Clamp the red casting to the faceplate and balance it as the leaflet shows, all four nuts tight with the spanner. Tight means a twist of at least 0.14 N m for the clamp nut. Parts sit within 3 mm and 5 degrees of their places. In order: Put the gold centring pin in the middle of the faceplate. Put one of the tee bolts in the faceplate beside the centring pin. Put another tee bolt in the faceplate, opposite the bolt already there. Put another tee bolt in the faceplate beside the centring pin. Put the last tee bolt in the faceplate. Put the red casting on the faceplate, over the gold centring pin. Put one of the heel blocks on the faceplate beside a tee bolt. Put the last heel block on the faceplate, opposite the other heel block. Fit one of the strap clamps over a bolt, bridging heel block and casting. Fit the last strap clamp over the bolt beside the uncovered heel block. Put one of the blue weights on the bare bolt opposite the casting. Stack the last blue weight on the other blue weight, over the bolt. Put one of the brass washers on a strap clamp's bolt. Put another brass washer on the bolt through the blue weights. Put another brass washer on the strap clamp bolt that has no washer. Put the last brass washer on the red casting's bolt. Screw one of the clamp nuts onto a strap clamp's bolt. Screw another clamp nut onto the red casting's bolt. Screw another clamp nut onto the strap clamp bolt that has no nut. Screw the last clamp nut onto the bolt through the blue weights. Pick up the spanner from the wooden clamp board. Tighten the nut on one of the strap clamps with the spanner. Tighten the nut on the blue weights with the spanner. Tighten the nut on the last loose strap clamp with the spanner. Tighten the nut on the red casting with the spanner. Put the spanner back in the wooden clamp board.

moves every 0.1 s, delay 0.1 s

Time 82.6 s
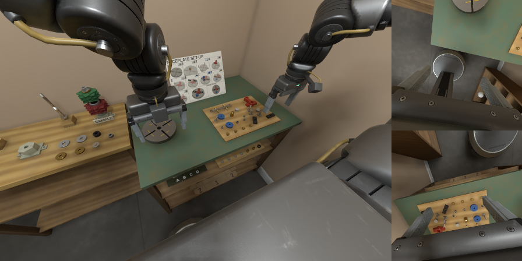C549 R586587356500600500408500460110e622499309 L478573311500600500592500540110e429482273

hold
R500497500 L500497500
R500491500e500491500 L500491500e500491500
R500482500e500482500 L500482500e500482500
R500474499e500475499 L500474499e500475499
R499471499e499474498 L500471499e500474498
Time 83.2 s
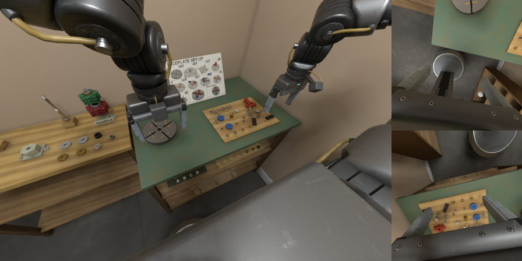C549 R586586356500600500408500460110e622500309 L478573311500600500592500540110e429483273

R499473499e499475499 L500473500e500475498
R500477500e500478500 L499478500e500478500
R500480500e500479501 L499481500e500479501
R500484501e501481502 L500485500e499481503
R500492500e501489502 L500492500e500489503
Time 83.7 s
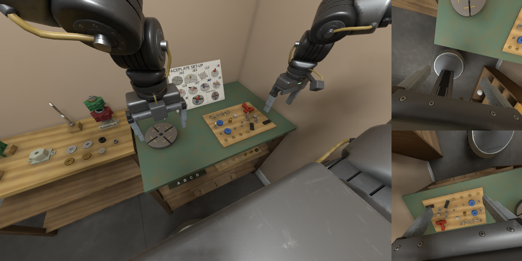C549 R586585356500600500408500460110e621498308 L478572311500600500592500540110e429482273

hold
hold
L500499500
hold
hold
B500500496
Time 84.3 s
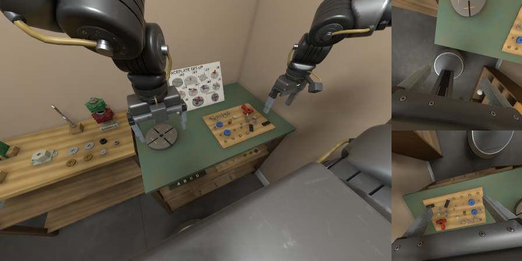C549 R586587356500600500408500460110e622499309 L478573311500600500592500540110e429482273

B500500484
B500500466
R502500499 L502499500 B500500450
L504499499 B500500440
R503500498 B500500434
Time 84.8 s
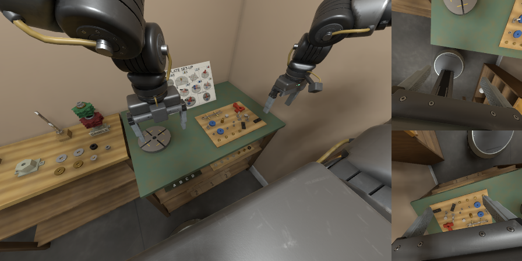C549 R586587356500600500408500460110e622499309 L478573311500600500592500540110e429482273

L501500499 B500500433
B500500438
B500500449
B500500463
R498500501 L498500500 B500500480
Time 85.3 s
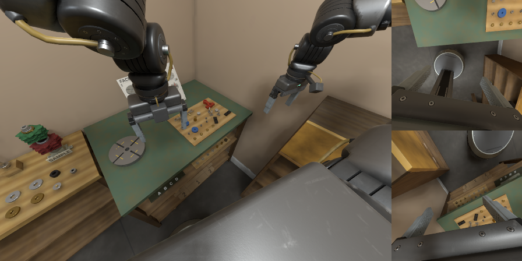C549 R586587356500600500408500460110e622499308 L478573311500600500592500540110e429482273

B504500494
R497499501 L497500500 B517500501
B532500502
B540500501
B538500501
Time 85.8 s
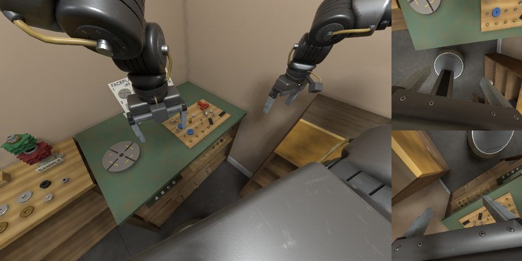C549 R585586357500600501408500460110e621499311 L478573312500600501592500540110e428482276

B527500500
B511500501
B501500506
B499500516
B499500527
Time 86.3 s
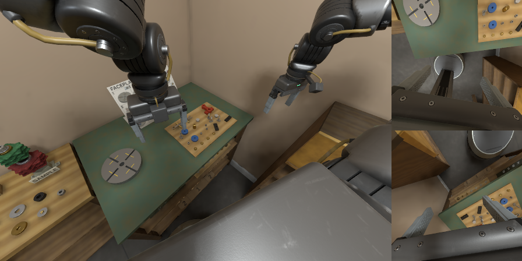C549 R586587355500600499408500460110e623499306 L478574310500600499592500540110e429482271

R496501504 L496502504 B499500538
B500500547
B501500556
R499498498 L499498497 B501500563
B500500567
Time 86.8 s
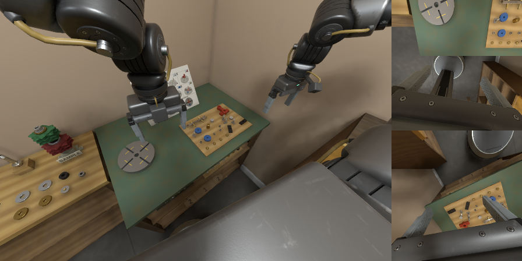C549 R585587356500600500408500460110e622499307 L478574311500600500592500540110e429482272

R499498497 B499500573
B499500576
B500500578
B501500580
R499499500 L499500499 B500500579
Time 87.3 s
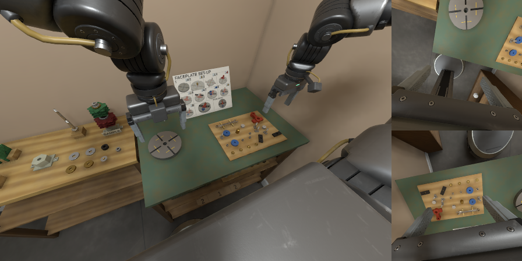C549 R585587356500600500408500460110e621499309 L478573311500600500592500540110e428482273

B500500577
B500500575
B500500570
B500500564
R501500499 L501500500 B500500555
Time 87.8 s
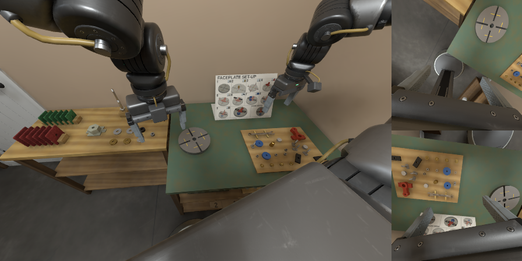C549 R585587357500600500408500460110e621499309 L478573311500600500592500540110e428482273

B500500548
B500500538
R501500499 B500500530
L501500500 B500500519
B500500509
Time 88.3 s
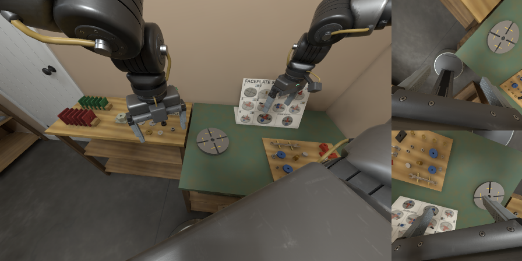C549 R585587357500600500408500460110e622499309 L478573311500600500592500540110e429482273

R502500499 L502500500
hold
hold
hold
hold
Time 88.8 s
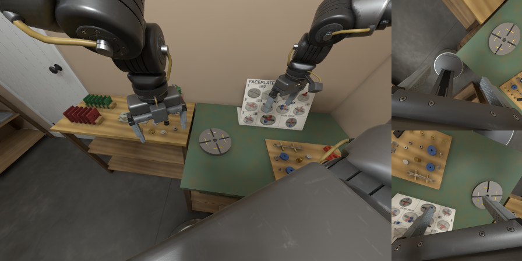C549 R585587356500600500408500460110e621499309 L478573311500600500592500540110e428482273

hold
hold
hold
hold
R501499500500499500500
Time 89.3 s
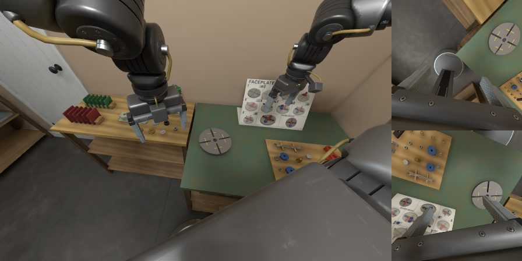C549 R585587356500600500408500460110e622499309 L478573311500600500592500540110e429482273

R503499501500498500500
R505499501501496500500
R508499502501493500500
R511498502501491500500
R514497503501489499500
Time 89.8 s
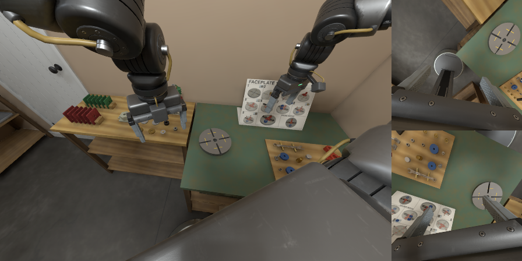C549 R588586357500600501411500455110e623499308 L478573311500600500592500540110e429482273

R517497503502488499500
R520497503502486499500
R522498503502484499500
R524498503502482498500
R526498502502480498500
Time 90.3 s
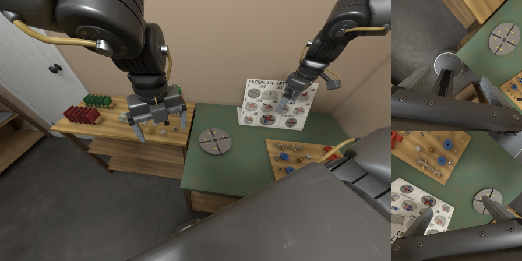C549 R596585358500600504423503436110e626500304 L478573311500600500592500540110e429482273

R528498501502478498500
R530499500502476498500
R531500499501476497500
R532501497501475497500e510506488
R533501496501474497500e511508487
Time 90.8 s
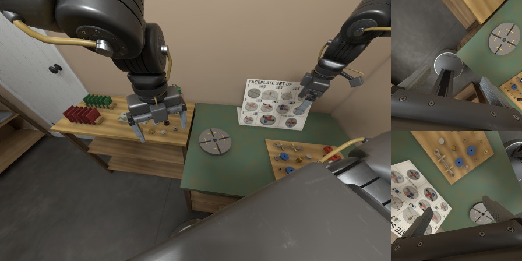C549 R610585359501600507452507412110e631502298 L478573311500600500592500540110e429482273

R533503495500472497500e512509487
R533504494500471497500e511509488
R533506492500471497500e511510488
R532507491499471497500e511511488
R532508490499470496500e510511489
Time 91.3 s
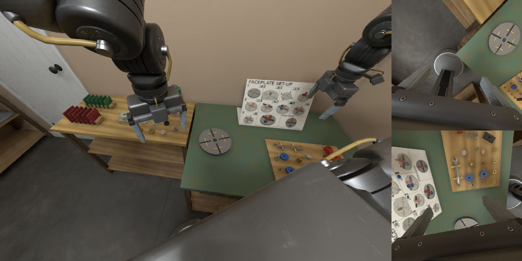C549 R627587356502600508498508400110e637507291 L478573311500600500592500540110e429482273

R530509489499470497500e510512489
R528511488498470497500e509512490
R527511488498470498500e509513491
R526512487498471498500e508512491
R524512487498472498500e508513492
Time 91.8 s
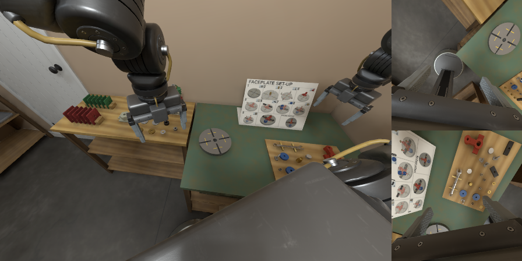C549 R640591351502600507543505410110e642513286 L478573311500600500592500540110e429482273

R521513487498472498500e507513493
R519513488498473499500e506511494
R517513488497475499500e506512494
R515512488498477499500e505510497
R513511489498478500500e505511496
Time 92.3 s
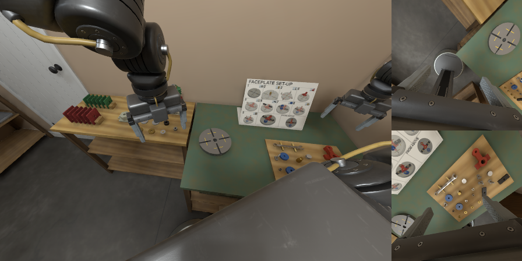C549 R652598345501600504582501443110e645519282 L478573311500600500592500540110e429482273

R512510490498480500500e504510496
R510509491498482500500e503508498
R509508492498484500500e503508498
R507507493499486500500e503507498
R505506495499489500500e502505498
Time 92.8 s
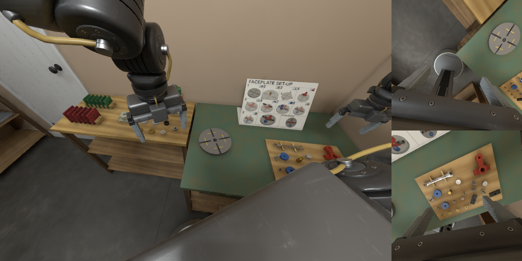C549 R658603340500600501596500473110e647523280 L478573311500600500592500540110e429482273

R504505496499492500500e501503499
R503504497499494500500e501503500
R501502498
hold
hold
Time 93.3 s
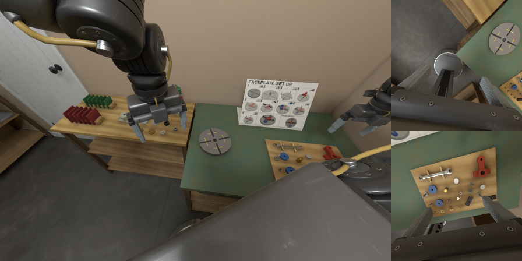C549 R660606338500600500599500486110e648525280 L478573311500600500592500540110e429482273

hold
hold
R497509500500505500500e500501500
R494521499500510500500e500501500
R490535498500514500500e499500503
R488544498500514500500e501507505
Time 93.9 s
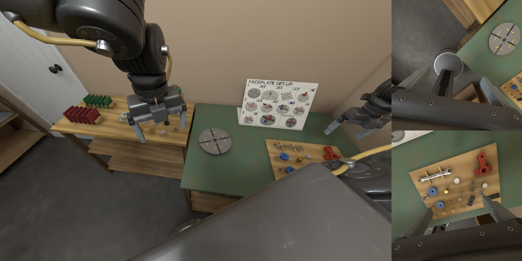C549 R659611338500600500597500478110e648525280 L478573311500600500592500540110e429482273

R486550498500514500500
R485551499501514500500
R485552499501515500500
R484550498500515500460
R481544497500514500460
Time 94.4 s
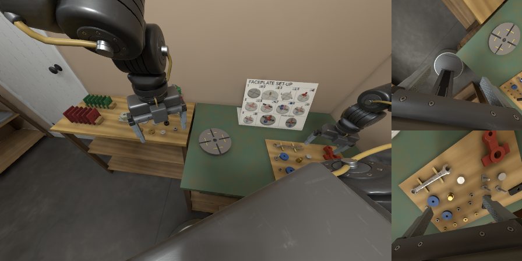C549 R652636337500600500589500454110e649533284 L478573311500600500592500540110e428482273

R478537497500513500460
R483529498501509500460
R490523499500504500460
R496513499500501500471
hold
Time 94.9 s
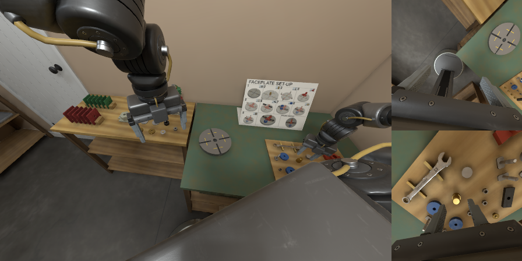C549 R644652336500600500581500441041e648541290 L478573311500600500592500540110e429482273

R500500500
hold
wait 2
R500509500
R500518500
R500521500
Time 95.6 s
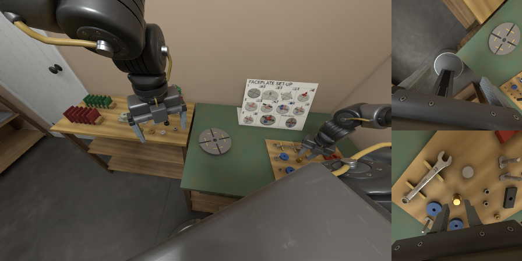C549 R644653336500600500581500441034e648542291 L478573311500600500592500540110e429482273

R500517500
R500510500
hold
hold
hold
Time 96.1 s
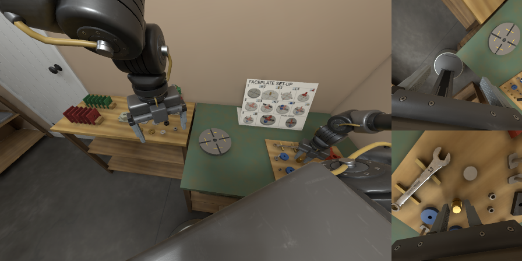C549 R644661336500600500581500441034e647545294 L478573311500600500592500540110e429482273

R500500500500500499466
hold
R499500500500500500500
hold
hold
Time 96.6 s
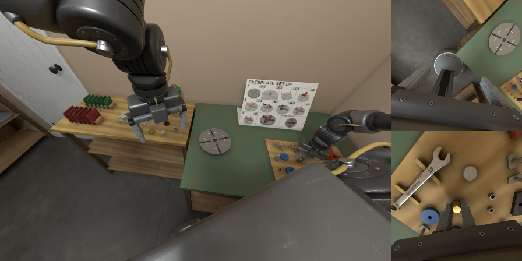C549 R644661336501600500581499441019e647546294 L478573311500600500592500540110e429482273

hold
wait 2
R500491500
R500483500
R498475500
R495471501
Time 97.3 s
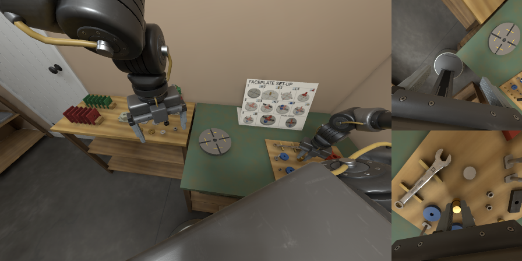C549 R644657336500600500581500441019e647544293 L478573311500600500592500540110e428482273

R487469504500501500500
R477472507
R463481511500501500500
R453490514500502500500
R446496517
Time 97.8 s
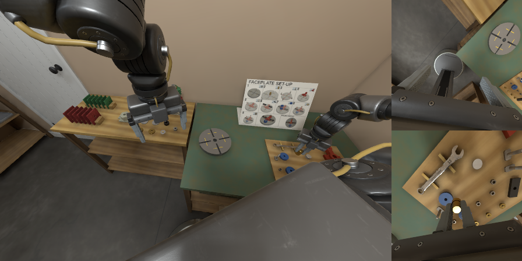C549 R633645340500600500580500440019e648540291 L478573311500600500592500540110e429482274

R444499517500502500500
R443500517500502500500
R444500517500502500500
R444499517500502501500
R444500517500502501500
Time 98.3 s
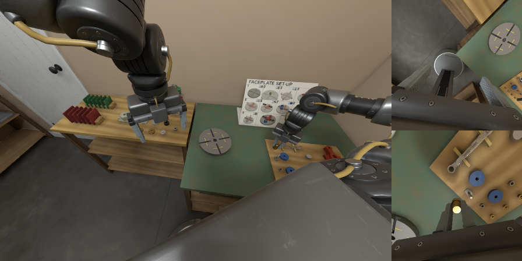C549 R605644348500600500577500437019e643552304 L478573311500600500592500540110e429482273

R445500516500502500500e472526539
R445500516500502500500e468517541
R446499517500502500500e465504542
R445499516e461500542
R444499516500502500500e456498542
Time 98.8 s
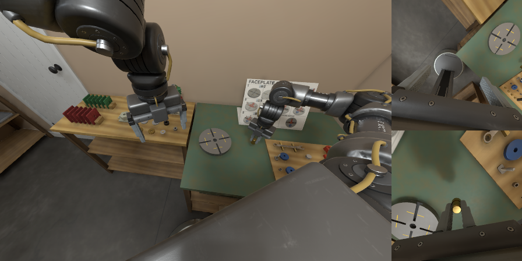C549 R578644356500600500575500434019e629562323 L478573311500600500592500540110e429482273

R443499516500502500500e453495540
R443499517500502500500e452488537
R444500517500502500500e448484535
R445500516500502500500e447481531
R445502516e445481527
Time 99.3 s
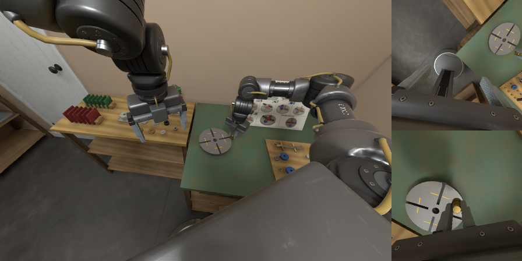C549 R553644364500600500573500432019e606558342 L478573311500600500592500540110e429482273

R452511514500501500500e450489520
R461521512500501501500e457502515
R477527507
R490523503501501500500
R499514500
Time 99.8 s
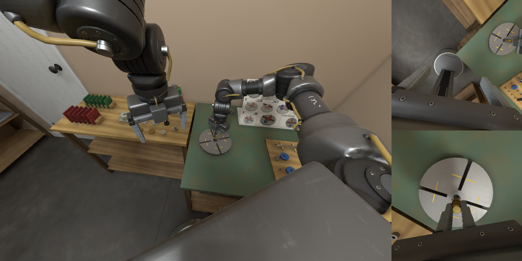C549 R532652371500600499572499430019e584556352 L478573311500600500592500540110e429482273

hold
hold
hold
hold
R499501500
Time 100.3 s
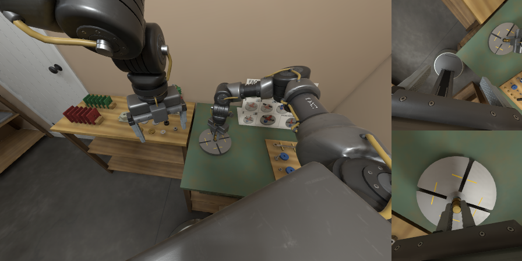C549 R532655371500600500571500430019e582558352 L478573311500600500592500540110e429482273

R499503500
R499505499
R499505499
R499505500
R500505500
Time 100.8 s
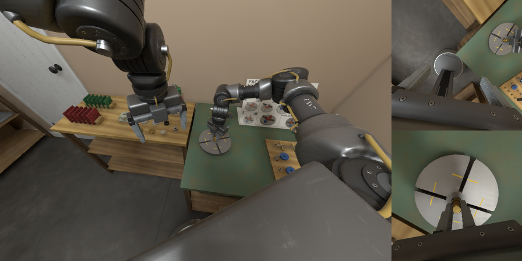C549 R531657371500600500571500430019e582559352 L478573311500600500592500540110e429482273

R500505500
R500505500
R500505500
R500505499
R500504499
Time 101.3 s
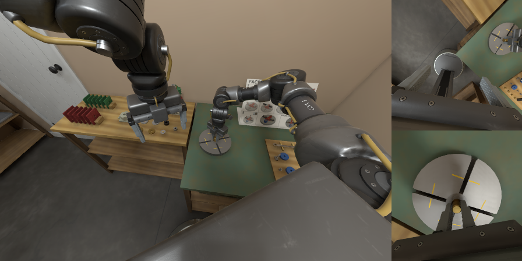C549 R531659371501600500571500430019e581561352 L478573311500600500592500540110e429482273

hold
R500501500500500501515
hold
hold
hold
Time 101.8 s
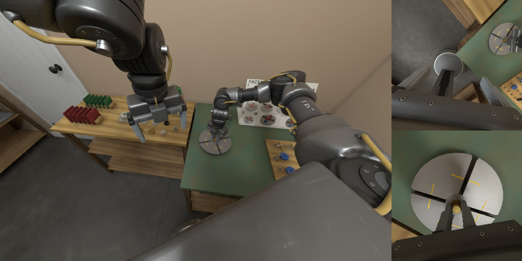C549 R531661371500600500571500430020e581562352 L478573311500600500592500540110e429482273

hold
hold
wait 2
R500488500
R500477500500500499500
R501470499
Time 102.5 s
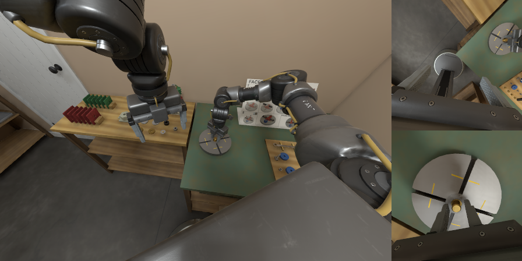C549 R531658371500600500571500430034e582561352 L478573311500600500592500540110e429482273

R506471497
R516473494
R528477490
R541486485499500500500
R549493482499500500488e547493481
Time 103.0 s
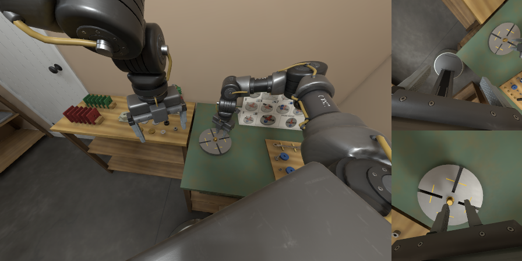C549 R539645368500600501571500430034e590553350 L478573311500600500592500540110e429482273

R554499480e549495477
R553500481500499500500
R554500480
R554500480
R554500480
